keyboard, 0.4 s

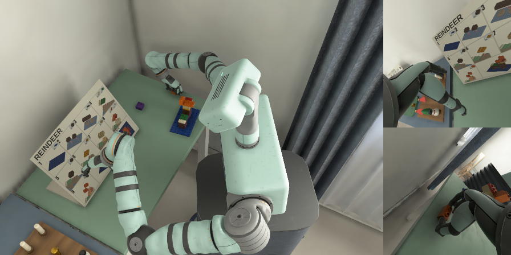R -86 1298 1145, 0 100 0, 85 1 -52, 16, tips 14 18 91, 14 58 92, 6 36 57. L -313 1074 585, 0 100 0, 100 0 5, 81, tips 13 10 103, 18 -89 104, 3 -89 105. Base. Camera 1303, 0 81 58, 100 0 0

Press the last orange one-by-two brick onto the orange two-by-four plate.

R> r18 x15 middle 0 0 -1
